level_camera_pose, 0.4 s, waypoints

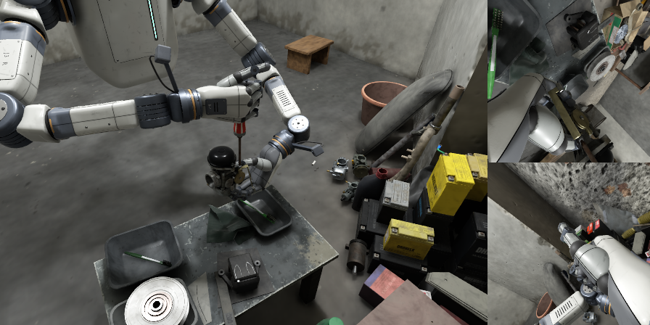R 17 295 621, 53 6 85, 85 0 -53, 0, tips 67 94 80, 22 42 70, 5 41 71, -11 37 69, -29 45 73. L -30 514 548, -84 -24 -48, 10 -95 30, 50, tips 11 -13 124, 23 -70 125, 6 -87 125, -17 -85 121, -26 -73 109. Camera 916, -1 64 77, 100 2 0
R504574405553506585585500447000t500500500i500500500m500500500r500500500l500500500 L492628387416476452510405530050t500500500i500500500m500500500r500500500l500500500

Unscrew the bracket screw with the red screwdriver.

R494574407499505600600501501000t498501500i500501496m500501496r500501497l500499499 L492628388406476476518405526036t504473495i498514496m500517497r507508499l492502500
